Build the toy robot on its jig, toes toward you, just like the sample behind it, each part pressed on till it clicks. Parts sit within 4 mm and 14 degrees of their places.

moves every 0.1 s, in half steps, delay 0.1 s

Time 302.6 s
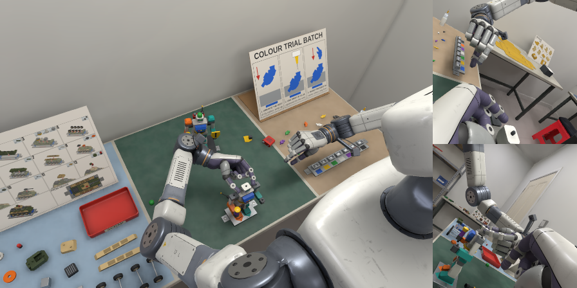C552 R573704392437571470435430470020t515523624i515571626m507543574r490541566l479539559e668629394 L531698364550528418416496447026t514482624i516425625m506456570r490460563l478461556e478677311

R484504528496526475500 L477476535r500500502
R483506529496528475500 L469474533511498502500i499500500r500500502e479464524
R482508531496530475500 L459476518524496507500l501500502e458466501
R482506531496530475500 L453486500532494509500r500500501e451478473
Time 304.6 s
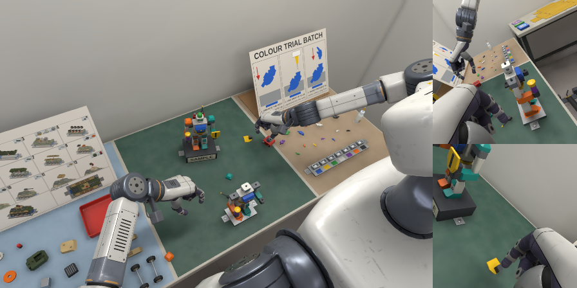C552 R554715429492600499431495572023t515521624i515573626m507543574r490541566l479539559e647625406 L491702346530595497422523442025t514481624i515425625m506457574r490460566l479461559e452664255

R480512537502536485500 L481508477523496512500
R480514534503536488500 L488506486515498509500
R481516533503534488500 L494502494507498504500
R483518532504536486500
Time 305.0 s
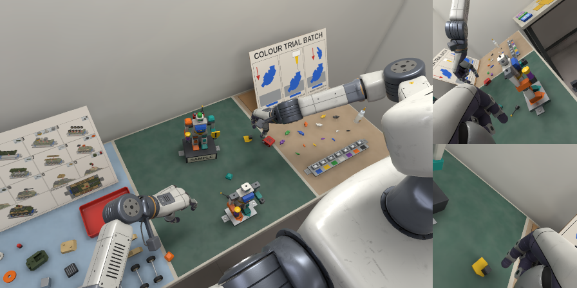C552 R550717437502600501452500588023t515521624i515573626m507543574r490541566l479539559e634628409 L486704341521597514421525444025t514481624i515425625m506457574r490460566l479461559e452659243

R483518532505536487500e427514506
R485524526505532487500
R487530522504528489500
R492534514504520493500
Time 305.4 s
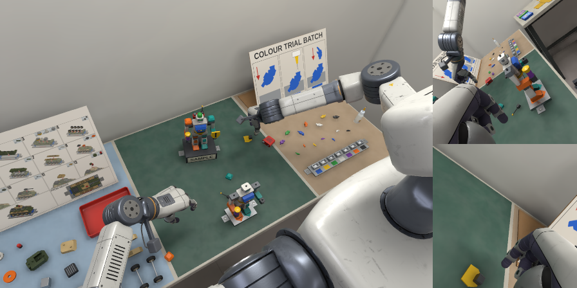C552 R547722444512599502477501597023t515521624i515573626m507543574r490541566l479539559e620632410 L486704341521597515421526444025t514481624i515425625m506457574r490460566l479461559e452659242

R497528505502510497500
R500518500
R500508500
hold
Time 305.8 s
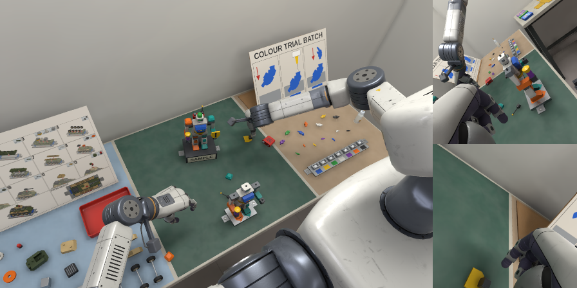C552 R546728445515599501486501599023t515521624i515573626m507543574r490541566l479539559e613636409 L486704341521597515421526444025t514481624i515425625m506457574r490460566l479461559e452658242

hold
R499522497501498498500t500505500i500494500
R501542498502500497500
R501542498500500496500t500505500i500494500
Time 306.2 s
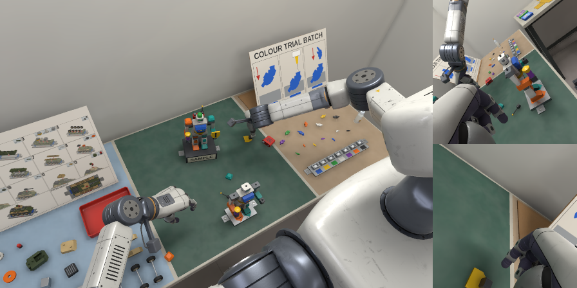C552 R546730445516599502486500599021t515522624i515572626m507543574r490541566l479539559e613638409 L486704341521597515421526444025t514481624i515425625m506457574r490460566l479461559e452658242

R500530500t500504500i500493500e485512494
R500518500t499504500i500494500
R500510500t499504500i500493500
Rt500504500i501493500
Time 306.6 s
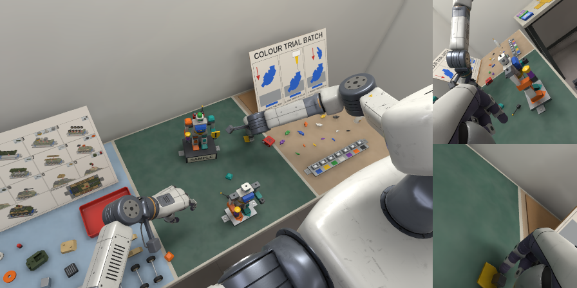C552 R546737445518598502486501599011t515528624i515564626m507543574r490541566l479539559e609641407 L486704341521597515421526444025t514481624i515425625m506457574r490460566l479461559e452658242

Rt500504500i501493500
Rt500504500i501493500
Rt500501500i500496499
Rt501506498i501493497m500500499r500500499l500500499
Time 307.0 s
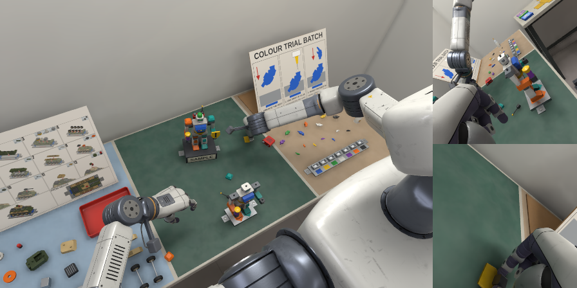C552 R546737445518598502486501599004t515531625i516558627m507543574r490541566l479539559e609642407 L486704341521597515421526444025t514481624i515425625m506457574r490460566l479461559e452658242

Rt501511496i502489495m500500497r500500497l500500497
Rt501514496i502489495
Rt501514496i502488495m500500497r500500497l501500497
Rm500500497r500500497l501501498
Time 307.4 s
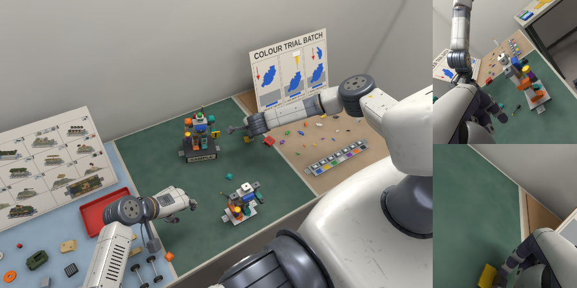C552 R546737445518598502486501599003t515532624i516556626m507543571r490541563l479539557e609642407 L486704341521597515421526444025t514481624i515425625m506457574r490460566l479461559e452658242

Rt502512497m500500497l501501498
R500498500m500500497r500500497l500500498
R500486500
R500472500m500500497r500501497l500500498
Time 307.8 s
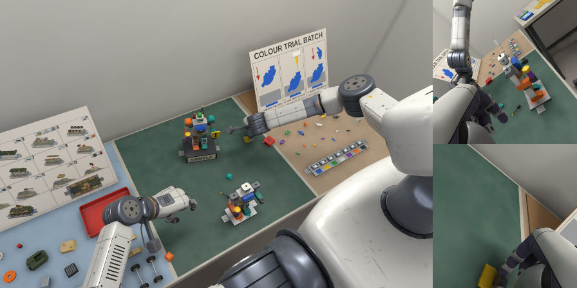C552 R546737445518598502486501599003t515532624i516556626m507544568r490540560l479540554e609642407 L486704341521597515421526444025t514481624i515425625m506457574r490460566l479461559e452658242

R500454496500498504500
R503444490498494511500i502488496m500500497r500501498l500501498
R505454480496486519500e559470510
R506472466494480526500e571476505
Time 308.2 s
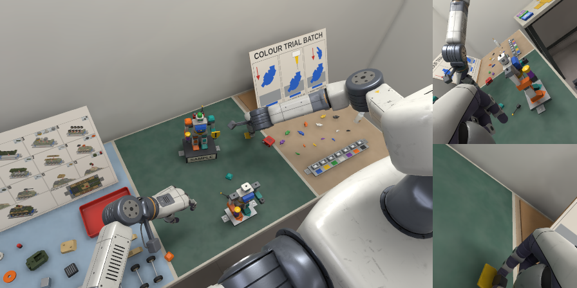C552 R546728444514599502484500599003t515532624i516556626m507544565r490541557l479540552e615637409 L486704341521597515421526444025t514481624i515425625m506457574r490460566l479461559e452658242

R507486457492478533500t502513496m500501499r500501499l500501499
R505494452490478533500 L500500500
R505500452489478531500
R505504452489478531500
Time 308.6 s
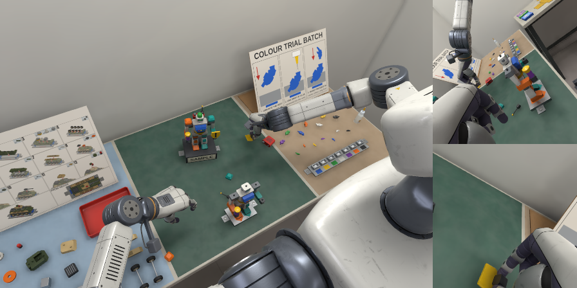C552 R547724435493600497469500595003t515532624i516556626m507545563r490542556l478541551e630634409 L486704341521597515421526444025t514481624i515425625m506457574r490460566l479461559e452658242

R505506452486478531500
R504508449484478530500
R503508451484478530500
R505512452483476529500
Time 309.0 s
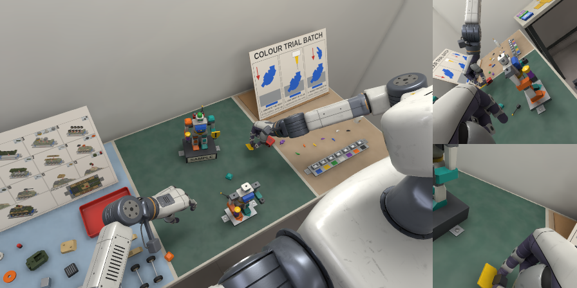C552 R547725424472595485454500589003t515533624i516556626m507545563r490542556l478542551e643637405 L486704341521597515421526444025t514481624i515425625m506457574r490460566l479461559e452658242

R504514454481476528500
R503516455481478528500
R504518458480478526500
R504522463480480523500
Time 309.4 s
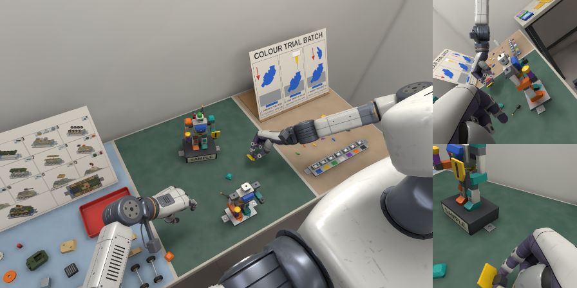C552 R547727413457584467439500579003t515533624i516556626m507545563r490542556l478542551e650642401 L486704341521597515421526444025t514481624i515425625m506457574r490460566l479461559e452658242

R500534472483482520500
R501542482486488515500
R501536491493494508500
R499528497
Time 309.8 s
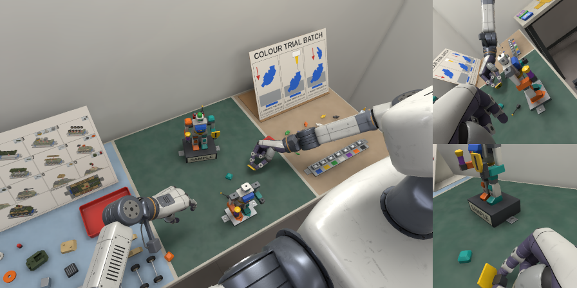C552 R547733407452574453430500571003t515533624i516556626m507545563r490542556l478542551e649647400 L486704341521597515421526444025t514481624i515425625m506457574r490460566l479461559e452658242

R500516500502500497500
R502506504506500494500
R502502504507500492500
R503504502507500492500
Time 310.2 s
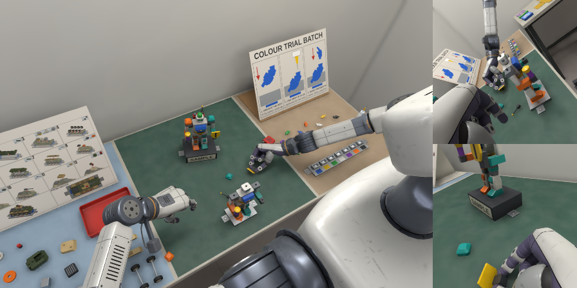C552 R547737407452574452429500570003t515533624i516556626m507545563r490542556l478542551e648649399 L486704341521597515421526444025t514481624i515425625m506457574r490460566l479461559e452658242

R503504502507500492500
R503506502506500494500
R502506501504500498500
hold
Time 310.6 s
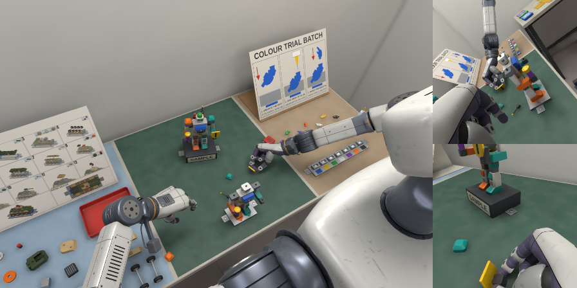C552 R548738407456578455429500570003t516533624i516556626m507545563r490542556l478542551e648648400 L486704341521597515421526444025t514481624i515425625m506457574r490460566l479461559e452658242

hold
Rt500509498i501490497
R500502500t500503499i500497499
Rt500499500i500501500
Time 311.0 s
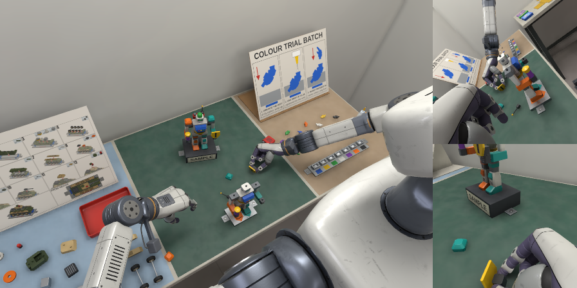C552 R548738407456578456429499570003t516532624i516556626m507545563r490542556l478542551e648649400 L486704341521597515421526444025t514481624i515425625m506457574r490460566l479461559e452658242

Rt500497500i500503500
Rt500495500i499505500
Rt499489500i499515499m500498503r500500503l500499503
Rt499488500i499516499m500499507r500499504
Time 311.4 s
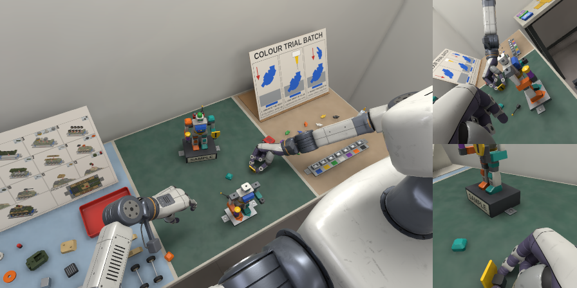C552 R548738407456578456429500570008t516529624i516559626m507545563r490542556l478542551e648648400 L486704341521597515421526444025t514481624i515425625m506457574r490460566l479461559e452658242

Rt498489500i499515499m499500506r500498507l501498506
Rt498492500i499508499m499500506l501499503
Rt498500500i499501500m499500506r500499506l501499505
Rt499504501i500498501m500500504
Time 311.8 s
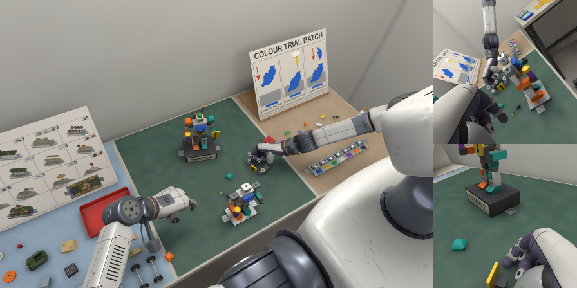C552 R548738407456578456429500570025t516519624i515575624m506543571r490540563l479539556e648648400 L486704341521597515421526444025t514481624i515425625m506457574r490460566l479461559e452658242

Rt499505500
Rt499505500i501496501l500500501
Ri500495500
Ri500497500
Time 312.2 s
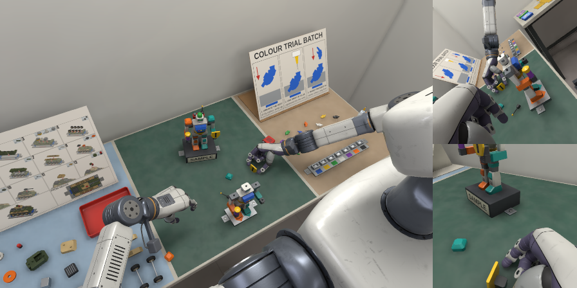C552 R548738407456578456429500570021t516523624i515574626m506543574r490540566l479539559e648648400 L486704341521597515421526444025t514481624i515425625m506457574r490460566l479461559e452658242

Rt500507499i501493499m500500499r500500498l500500499
Rt500512498i501489498m500500497r500500497l500500497
Rt500513497i501488497l501500497
Rt498496501i499502501m500500502r500500501l500500502
Rt498490502m500500502l500500502
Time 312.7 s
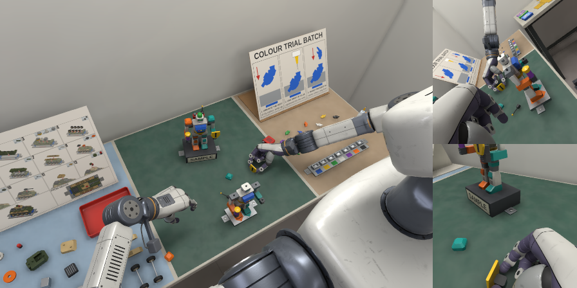C552 R548738407456579456429500570005t516533623i516563624m506543571r490540564l479539557e648649400 L486704341521597515421526444025t514481624i515425625m506457574r490460566l479461559e452658242

R500498500t498489502i499507502m500500502
Rt498491501m500500501l500500501
hold
hold
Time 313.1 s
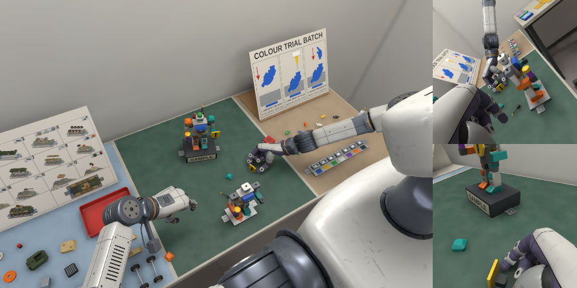C552 R548738407456578456429500570016t515525624i515569626m506543573r490540566l479539559e648648400 L486704341521597515421526444025t514481624i515425625m506457574r490460566l479461559e452658242

Ri500500499
R500500500t499492500i500505500
R502490501t499488500i500507500
R504476505t499489499
R505460508504494498500t500497500
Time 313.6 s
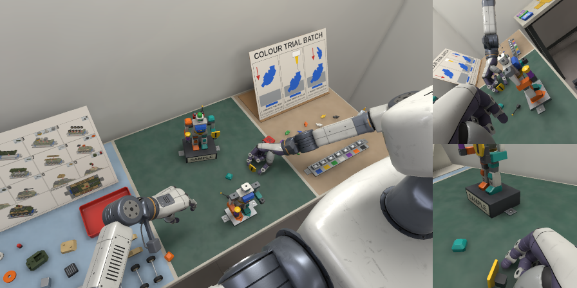C552 R548737407456578456429500570027t515517625i515573626m506543574r490540566l479539560e648648400 L486704341521597515421526444025t514481624i515425625m506457574r490460566l479461559e452658242

R505454508507486492500t501503500
R503462506512478488500t501505500
R498476503516472489500
R496486500519470488500
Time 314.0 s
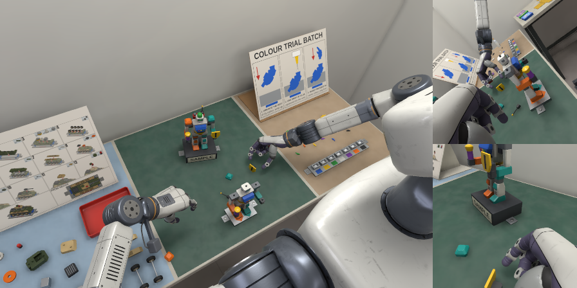C552 R550729409464583457423500563030t515515624i515576626m506543574r490540566l479539560e646635405 L486704341521597515421526444025t514481624i515425625m506457574r490460566l479461559e452658242

R497488498519468488500
R497490498519468488500
R495492497521468489500
R495494497521468492500
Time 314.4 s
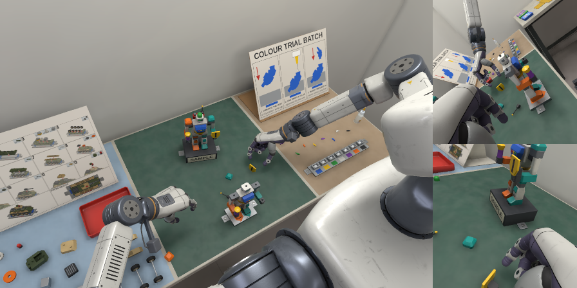C552 R549727409481591463410499544028t515517624i515576626m506543574r490540566l479539560e636624410 L486704341521597515421526444025t514481624i515425625m506457574r490460566l479461559e452658242

R495494497521468492500
R496496495523468493500
R496496495522470494500
R497496494523470497500
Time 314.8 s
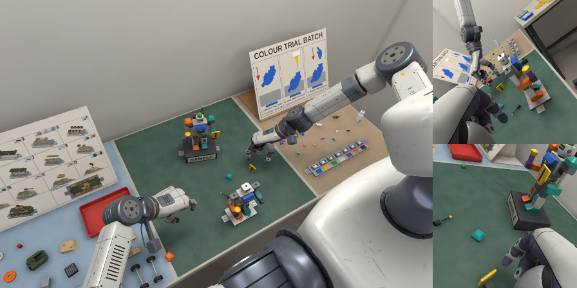C552 R549726408494597475402499521028t515517624i515576626m506543574r490540566l479539560e627617411 L486704341521597515421526444025t514481624i515425625m506457574r490460566l479461559e452658242

R497496494522468499500
R497498494522468499500
R496496495523468500500
R497496494522470502500
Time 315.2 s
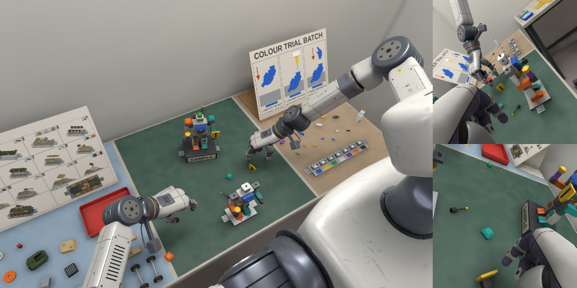C552 R549725408499600491400499498028t515517624i515576626m506543574r490540566l479539560e623614412 L486704341521597515421526444025t514481624i515425625m506457574r490460566l479461559e452658242

R499498495521470503500
R500500496522468506500
R500500496522468506500
R501500494521470508500
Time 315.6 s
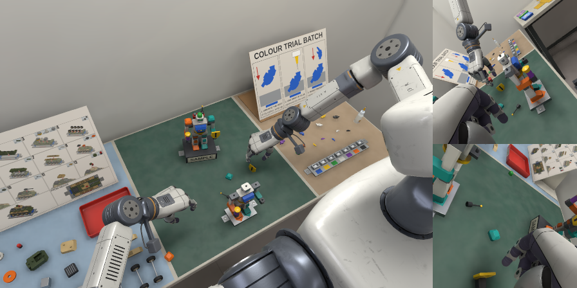C552 R548725407497600508403499475028t515517624i515576626m506543574r490540566l479539560e623613412 L486704341521597515421526444025t514481624i515425625m506457574r490460566l479461559e452658242

R499500495521470508500
R500502496520468509500
R500502496519468511500
R502502497519470511500
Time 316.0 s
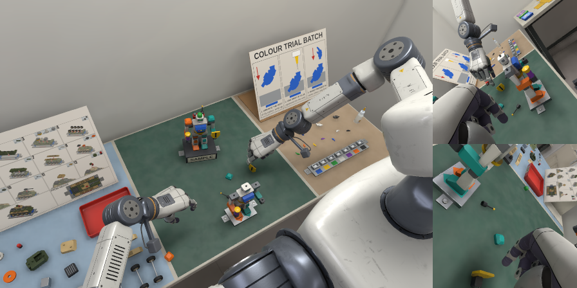C552 R548725407488597521412499453028t515517624i515576626m506543574r490540566l479539560e626615412 L486704341521597515421526444025t514481624i515425625m506457574r490460566l479461559e452658242

R502504497518470513500
R502510497517470515500
R502516497515472514500e545554487
R503520499509482508500e529544490
